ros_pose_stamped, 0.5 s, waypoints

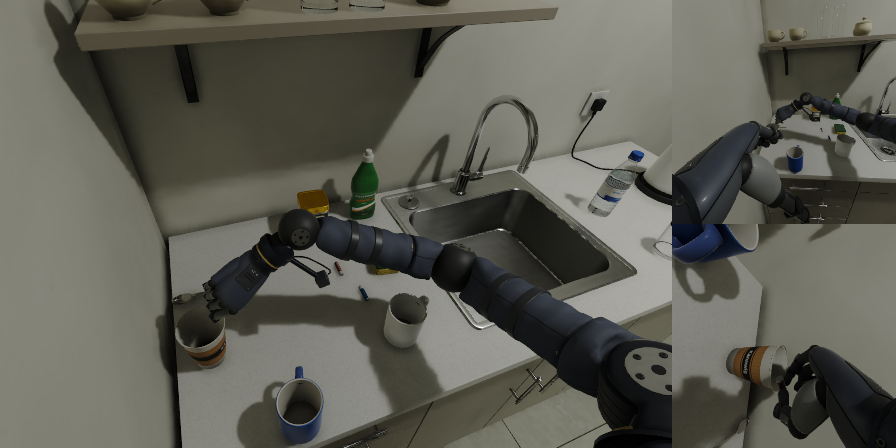R 715 -185 133, 69 2 -73, -3 100 0, 0, tips 17 35 106, 19 56 108, 6 44 67, -10 42 60, -22 40 54. L 312 102 338, -5 -63 -77, -89 38 -25, 96, tips 15 12 123, 21 -106 124, 4 -106 125, -13 -107 122, -28 -104 102. Camera 363 110 731, 28 -68 -68, -91 -41 4
right_pose: {position: {x: 0.7154, y: -0.1850, z: 0.1332}, orientation: {x: -0.013, y: 0.929, z: 0.008, w: 0.370}}
right_gripper: {position: 0.0000}
right_thumb: {thumb_x: 0.0173, thumb_y: 0.0353, thumb_z: 0.1059}
right_index: {index_x: 0.0185, index_y: 0.0562, index_z: 0.1077}
right_middle: {middle_x: 0.0063, middle_y: 0.0442, middle_z: 0.0673}
right_ring: {ring_x: -0.0101, ring_y: 0.0415, ring_z: 0.0595}
right_little: {little_x: -0.0217, little_y: 0.0403, little_z: 0.0543}
left_pose: {position: {x: 0.3119, y: 0.1020, z: 0.3379}, orientation: {x: 0.484, y: -0.807, z: 0.274, w: 0.197}}
left_gripper: {position: 0.0960}
left_thumb: {thumb_x: 0.0150, thumb_y: 0.0120, thumb_z: 0.1231}
left_index: {index_x: 0.0211, index_y: -0.1056, index_z: 0.1242}
left_middle: {middle_x: 0.0039, middle_y: -0.1062, middle_z: 0.1253}
left_ring: {ring_x: -0.0126, ring_y: -0.1069, ring_z: 0.1215}
left_little: {little_x: -0.0282, little_y: -0.1044, little_z: 0.1022}

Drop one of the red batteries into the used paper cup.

right_pose: {position: {x: 0.7312, y: -0.1342, z: 0.1188}, orientation: {x: -0.060, y: 0.925, z: 0.023, w: 0.374}}
right_thumb: {thumb_x: 0.0174, thumb_y: 0.0371, thumb_z: 0.1052}
right_index: {index_x: 0.0186, index_y: 0.0542, index_z: 0.1065}
right_middle: {middle_x: 0.0063, middle_y: 0.0443, middle_z: 0.0675}
right_ring: {ring_x: -0.0102, ring_y: 0.0415, ring_z: 0.0606}
right_little: {little_x: -0.0213, little_y: 0.0401, little_z: 0.0540}
left_pose: {position: {x: 0.3119, y: 0.1018, z: 0.3377}, orientation: {x: 0.484, y: -0.807, z: 0.274, w: 0.198}}
